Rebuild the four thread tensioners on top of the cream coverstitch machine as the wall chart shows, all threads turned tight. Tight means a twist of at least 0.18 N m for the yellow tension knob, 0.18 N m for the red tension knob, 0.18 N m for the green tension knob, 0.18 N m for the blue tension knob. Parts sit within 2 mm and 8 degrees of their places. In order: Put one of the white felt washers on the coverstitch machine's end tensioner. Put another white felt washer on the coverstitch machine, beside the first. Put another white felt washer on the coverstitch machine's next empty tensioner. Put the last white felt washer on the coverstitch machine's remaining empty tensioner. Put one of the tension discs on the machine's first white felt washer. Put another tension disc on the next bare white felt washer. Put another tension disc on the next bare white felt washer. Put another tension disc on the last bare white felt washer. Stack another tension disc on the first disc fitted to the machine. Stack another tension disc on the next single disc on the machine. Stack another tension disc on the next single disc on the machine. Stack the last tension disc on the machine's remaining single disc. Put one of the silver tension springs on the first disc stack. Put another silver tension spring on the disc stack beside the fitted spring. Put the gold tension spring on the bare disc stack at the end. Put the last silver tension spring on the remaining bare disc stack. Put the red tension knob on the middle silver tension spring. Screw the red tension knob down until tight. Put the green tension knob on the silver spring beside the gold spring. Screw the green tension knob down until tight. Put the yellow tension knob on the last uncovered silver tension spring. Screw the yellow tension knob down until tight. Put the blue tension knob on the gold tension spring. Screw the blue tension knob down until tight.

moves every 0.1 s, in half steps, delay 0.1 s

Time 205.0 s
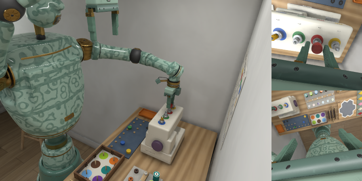C527 R476536418505600497450500413110e413510389 L555642481500600500552500586035e504585531

L443468530500470500500
L430492537500464502500
L428510539500464502500
L428526537500464502500
L432536535500462502500
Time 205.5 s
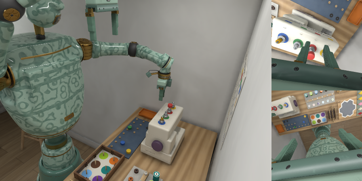C527 R475536418505600497450500413110e413510389 L542635489501600500529500596035e499580546

L434546534500462502500
L439552530500464502500
L443556526500464502500
L447558525500464502500
L449562523500464502500
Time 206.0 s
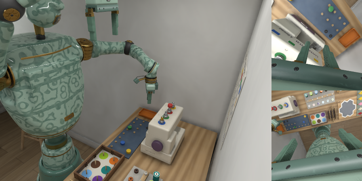C527 R475536418505600497450500413110e413510389 L525647497501600500495500600035e490581559

L452564521500464502500
L456566520500464500500
L458566520500464500500
L458568518498464500500
L462570516498464500500
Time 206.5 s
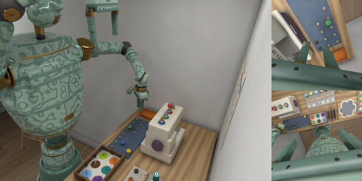C527 R476536418505600497450500413110e413510389 L513665502500600500462500593035e485585564

L464572514500464502500
L464572514500464502500
L466572515500464500500
L469574513500464500500
L475570510500464500500e506526484
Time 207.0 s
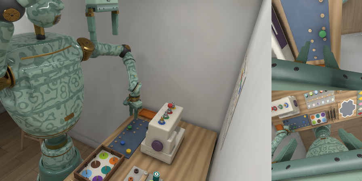C527 R476536418505600497450500413110e413510389 L503684507500600500434500575035e484590564

L481566506500464500500
L490556503500474500500
L494546501500486500500
L498526502
hold
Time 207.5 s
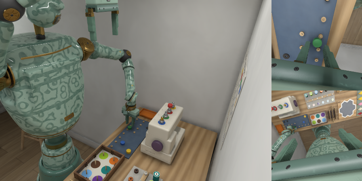C527 R476536418505600497450500413110e413510389 L499701508500600500417500556035e485597560

L498500500500500500500
hold
L500500500
L500512500
L498524502
L498528502
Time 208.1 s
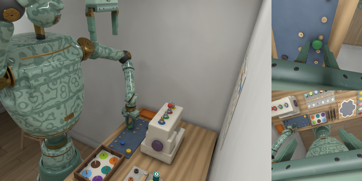C527 R475536418505600497450500413110e413510389 L499703509500600500417500555035e485599559

L500526500
L498522500
L498514500
L500506500
hold
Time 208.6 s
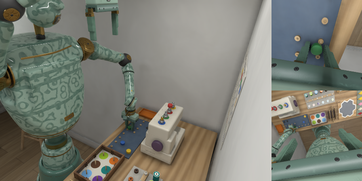C527 R475536418505600497450500413110e413510389 L499709509500600500417500555035e485602557

hold
L500500500
L500498500498500500485
hold
hold
hold
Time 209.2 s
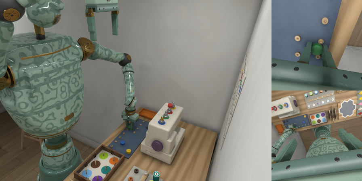C527 R476536418505600497450500413110e413510389 L499709509500600500417500555027e485602557

hold
L500498500500500500493
L500492500
L502466498
L505438494500496500500
L509424489500482500500
L514424483502468500500
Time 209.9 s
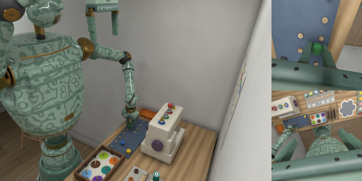C527 R476536418505600497450500413110e413510389 L499702508500600499416501554027e485598559

L516424480502462502500
L518426478500462502500
L520428478500462500500
L520428478500462500500
L521428476500462500500
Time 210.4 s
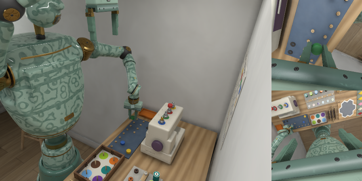C527 R476536418505600497450500413110e413510389 L504683503500600500403500525027e485591562

L523428474500462502500
L525430474502462502500
L527432473502462500500
L529434471500462500500
L533434471500462500500
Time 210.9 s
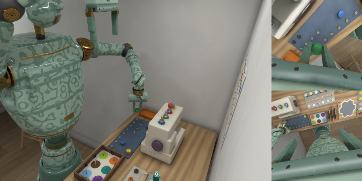C527 R476536418505600497450500413110e413510389 L510664496500600500401500489027e488587560

L535436469500462500500
L537440468500462500500e525480472
L540442466500462500500
L542444464500462500500
L546448462500462500500
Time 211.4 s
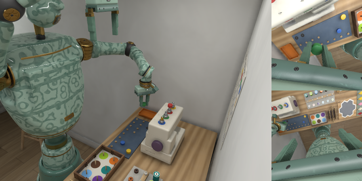C527 R476536418505600497450500413110e413510389 L520647488500600500410500456027e494582554

L550452463500462500500
L554460461500462500500
L559466458500462500500
L561478458500462500500
L562488460500462498500
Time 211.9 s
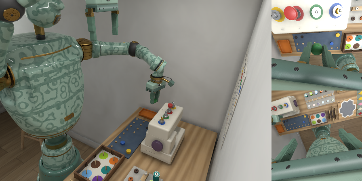C527 R476536418505600497450500413110e413510389 L534636477500600500432500427027e501578541

L562504462500468498500
L556520467498476498500
L536534480498486498500
L515536489
L502524498
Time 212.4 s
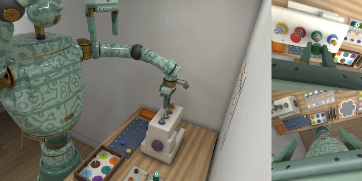C527 R476536417505600497450500413110e413510389 L549638469500600500453500412027e506580526

L500510502
hold
hold
L500500500
hold
L500504500
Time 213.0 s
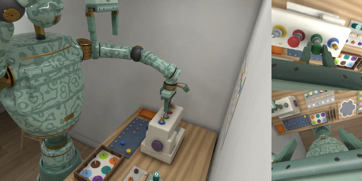C527 R476536418505600497450500413110e413510389 L549642468500600500453500412027e506581526

L500508500
L500510500
L498510500
L498506500
hold
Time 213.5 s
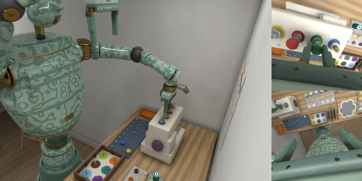C527 R476536418505600497450500413110e413510389 L549644468500600500452500412027e506582525

hold
L500502500500544500490
L500502500500590500500
L500500500500608498500
L500500500500610498500
L500500500500610498500
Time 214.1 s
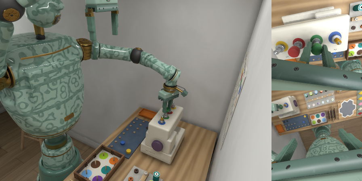C527 R475536418505600497450500413110e413510389 L549644468500600500416500446027e506584525

L500500500500610498500
L500500500500610498500
L502500500500608496500
L502500500498608496500
L502500500498608496500
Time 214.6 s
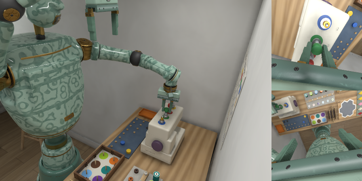C527 R475536418505600497450500413110e413510389 L549644468499600500409499542027e505588524

L502500500498608496500e498508504
L502500500498608496500
L502500498498610496500
L502500498498610498500
L502500498498610498500
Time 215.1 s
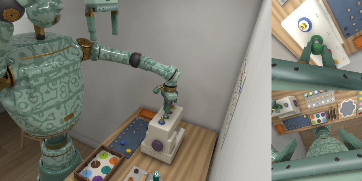C527 R475536418505600497450500413110e413510389 L549644468499600501486499599027e505591524

L502500498498608498500
L502500498496608498500
L502500498496608498500
L502500496498610498500
L502500496498602498500
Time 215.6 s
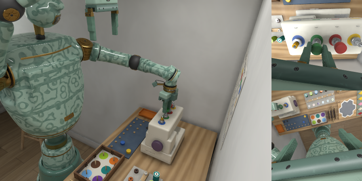C527 R475536418505600497450500413110e413510389 L549644469500600501576500565027e504595523

L502500496498564498500
L502500496498524498500
hold
hold
L502500496498500500510
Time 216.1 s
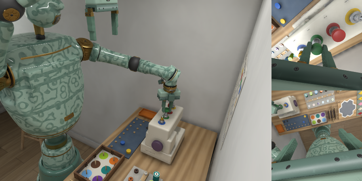C527 R475536418505600497450500413110e413510389 L549644469500600500598500522026e503597523

L502500496500500500509
hold
L498498500
L498498502498496498500
L498498502498484498500
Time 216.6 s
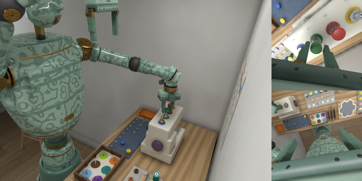C527 R476536417505600497450500413110e413510389 L549644468500600500598500522035e503597522

L496498502500466500500
L496498502500434502500
L498500500500408502500
L500500500500394502500
L500498500500392500500
